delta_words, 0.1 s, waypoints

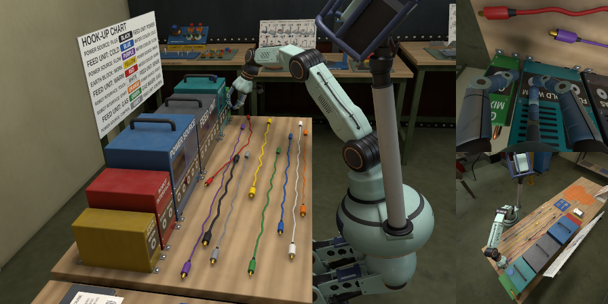R -2 619 1692, -42 90 7, -45 -14 -88, 22, tips 0 -34 146, 9 5 147, -10 10 147. Base. Camera 719, -2 46 89, 100 5 0

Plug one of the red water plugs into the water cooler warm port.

R right 5 up 4 away 5 cw 5 close 2t500500500i500501501m501496500 B500500500
